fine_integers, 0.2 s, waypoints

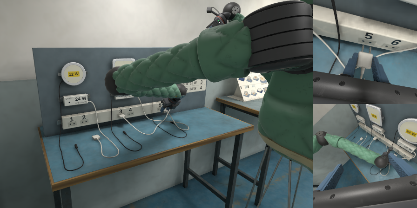R 706 -104 524, 29 70 -66, 85 -50 -16, 110. L 915 -39 72, 66 0 -75, 0 -100 0, 34. Camera -200 709 527, 81 -50 -30, -52 -86 3
70583,-10390,52358,-21774,-11356,-8550,11000,91454,-3945,7247,-29336,-58,-11160,3384

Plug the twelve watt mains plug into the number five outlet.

70609,-10441,52333,-21761,-11359,-8546,11000,91619,-3871,7265,-29311,-83,-11196,2401
